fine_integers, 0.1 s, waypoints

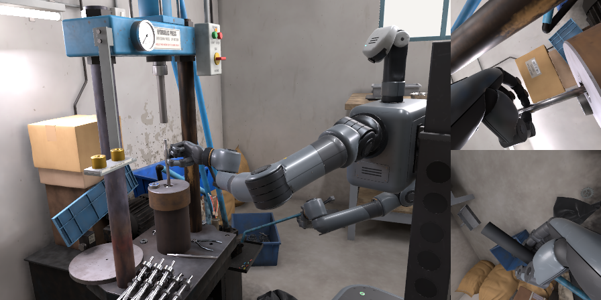R 431 -154 513, 79 -61 0, -12 -16 -98, 18, tips 17 30 123, 25 64 124, 6 64 124, -14 64 121. L 635 423 851, 50 87 -6, -84 46 -27, 1, tips 18 -32 108, 25 -55 109, 6 -45 63, -14 -43 56. Base. Camera -315 1150 1168, 66 -71 -24, -74 -67 -4
43130,-15363,51294,-10219,16300,-18109,1780,1669,2957,12329,2506,6401,12448,560,6373,12434,-1410,6403,12125,63483,42260,85088,-10213,13097,5946,136,1806,-3204,10777,2463,-5473,10891,560,-4507,6333,-1357,-4297,5633,0,0,0

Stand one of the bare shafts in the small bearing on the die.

43056,-15363,51318,-10249,16249,-18060,1785,1661,2980,12325,2545,6482,12501,560,6393,12442,-1402,6424,12131,63394,42244,84456,-10208,13078,5942,0,1901,-3841,10582,2464,-4688,10394,560,-4509,6325,-1341,-4253,5670,44,1,6
